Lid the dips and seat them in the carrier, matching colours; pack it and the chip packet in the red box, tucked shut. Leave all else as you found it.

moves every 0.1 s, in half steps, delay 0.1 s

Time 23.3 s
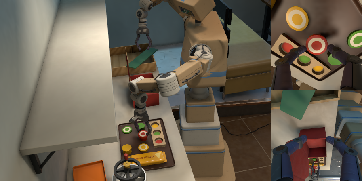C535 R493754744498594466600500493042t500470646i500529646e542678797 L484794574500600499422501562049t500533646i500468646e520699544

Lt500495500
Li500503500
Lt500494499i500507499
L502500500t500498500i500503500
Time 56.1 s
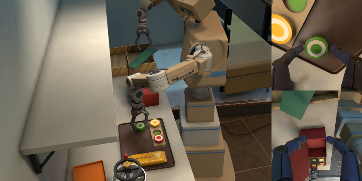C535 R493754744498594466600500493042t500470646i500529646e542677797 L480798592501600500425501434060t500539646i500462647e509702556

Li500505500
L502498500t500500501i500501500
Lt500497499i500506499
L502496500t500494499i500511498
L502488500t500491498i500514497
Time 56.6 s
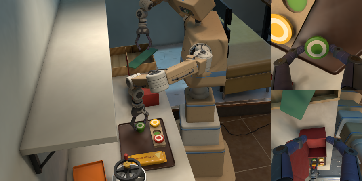C535 R493754744498594465600500493042t500470646i500529646e542677797 L480799592501600500425501434053t500536646i500466646e509702556

L504474499i500512498
L506450499500502500500t500490499i500513498
L511434495500508500500
L533444485500526500500
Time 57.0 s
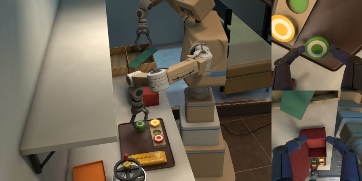C535 R493754744498594465600500493042t500470646i500529646e542677797 L480791592500600500424500435051t500535646i500467646e511697553

L557464473500546500500t500491498
L568486467500556500500
L568500467500556500500e540498463
L553504474500542498500
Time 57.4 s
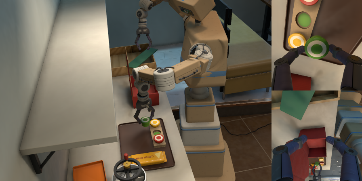C535 R493754744498594465600500493042t500470646i500529646e542677797 L492785586500600500407500464051t500534646i500467646e521695544

L533500485500526498500
L517498494
L506498499
hold
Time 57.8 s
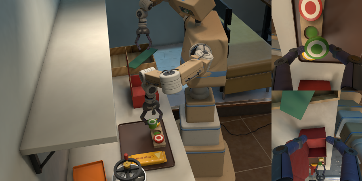C535 R493754744498594465600500493042t500470646i500529646e542677797 L498786583500600500402500480051t500534646i500467646e523695542

hold
L511500493500506500500
L521504486500510500500
L524516482500510500500
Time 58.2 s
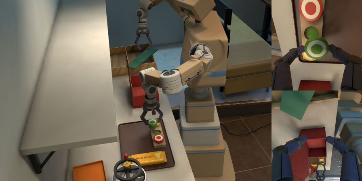C535 R493754744498594465600500493042t500470646i500529646e542677797 L499787582501600500401501483051t500534646i500467646e525696540

L524526482500510500500
L516530488500508500500
L507530496
L502524501
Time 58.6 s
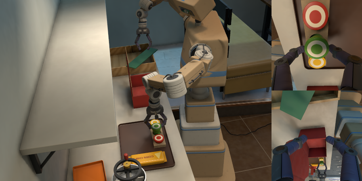C535 R493754744497594466600500493042t500470646i500529646e542677797 L503793579501600500401501489051t500534646i500467646e527700538

L502520501
L502516500
L502512500
L496506501
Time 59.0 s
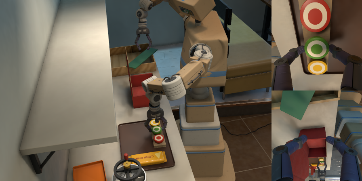C535 R493754744498594466600500493042t500470646i500529646e542677797 L503798579501600500401501489051t500534646i500467646e526702539

L492500500
L489498499
L489498499t500494499i500511498
L494498500t500498500i500504500
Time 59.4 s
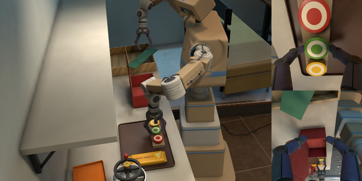C535 R493754744497594466600500493042t500470646i500529646e542677797 L501798579501600500401501489051t500534646i500467646e525702540

Lt500501500i500499500
Lt500503500i500497500
Lt500505500i500495500
Lt500510500i500490500
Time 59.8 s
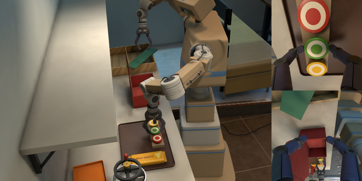C535 R493754744498594466600500493042t500470646i500529646e542677797 L500798579501600500401501489056t500536646i500464647e525702540

Lt500507500i500492500
Li500495500
Li500499500
hold
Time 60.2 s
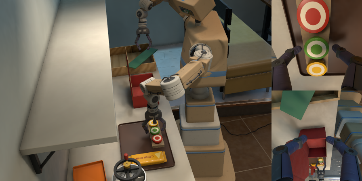C535 R493754744498594466600500493042t500470646i500529646e542677797 L500798579501600500401501489071t500544646i500456647e525702540

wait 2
L504500499504498501500t500502500i500499500
L504504499511498503500
L506508499517498504500t500501500
L505512497521498503500
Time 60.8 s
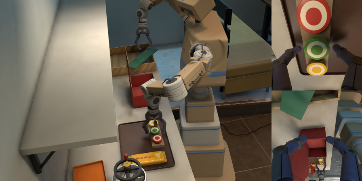C535 R493754744498594465600500493042t500470646i500529646e542677797 L501800579499600508401500488074t500546646i500456647e530703536

L505514497
L502514500504500501500t500495500i500505500
L502510501
Lt500495500i500505500
